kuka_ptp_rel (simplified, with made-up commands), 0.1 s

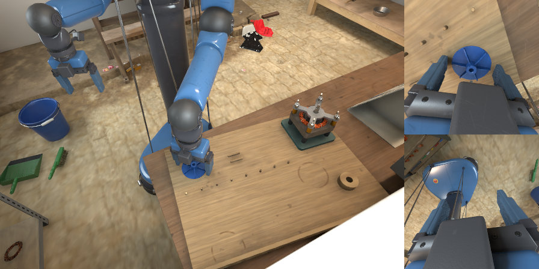R joints 12 -35 138 0 -103 -12, 216 -245 158, 0 0 -100, 0 -100 0, 94. L joints -17 6 81 0 -87 -7, 453 101 30, 0 0 -100, -40 -92 0, 90. Torso joints 800. Base. Camera 812 155 635, -62 -3 -79, 3 100 -6

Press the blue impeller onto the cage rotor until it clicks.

R: PTP_REL {A1 -0.08, A2 0.03, A3 -0.01, A4 -0.01, A5 -0.03, A6 0.07}
L: PTP_REL {A1 0.05, A2 0.10, A3 -0.40, A4 0.01, A5 0.29, A6 -0.05}
L: GRIP(65.0)
